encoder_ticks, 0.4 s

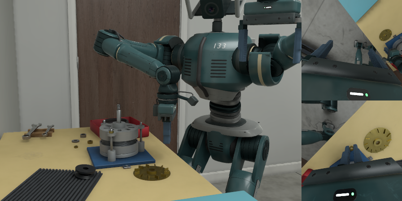R joints 102 12 -110 108 -84 70 -26, 362 8 79, 1 0 -100, 88 48 1, 12. L joints 141 52 -122 83 -62 104 -154, 455 352 356, 0 0 -100, 0 -100 0, 110. Torso joints 356. Base. Camera 1206 612 381, -77 -61 -17, -62 78 1
3205,2187,797,3271,1090,2844,1748,12,3651,2639,658,2994,1341,3228,296,110,356,0,0,2048

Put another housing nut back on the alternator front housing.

3240,2262,853,3324,1128,2907,1272,0,3652,2638,659,2992,1341,3230,295,110,356,0,0,2048
